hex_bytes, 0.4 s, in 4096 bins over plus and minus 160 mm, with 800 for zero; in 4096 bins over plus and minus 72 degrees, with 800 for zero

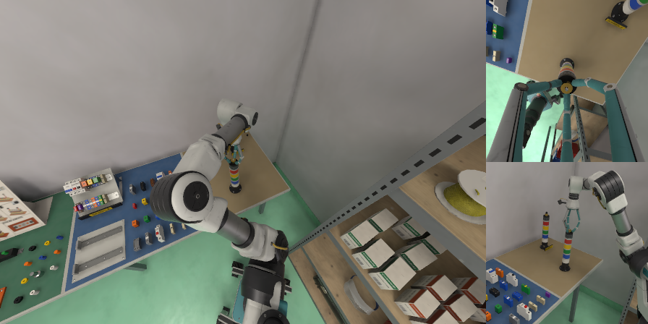R -47 650 498, 0 100 -1, 95 0 30, 24, tips 0 -19 200, 16 9 199, -16 9 200. Base. Head -74 53. Camera 949, 0 80 60, 100 0 0

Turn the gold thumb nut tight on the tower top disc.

8028028067FF8029DCF6880088D7D477C7B87C88857AB7C8800800800800800
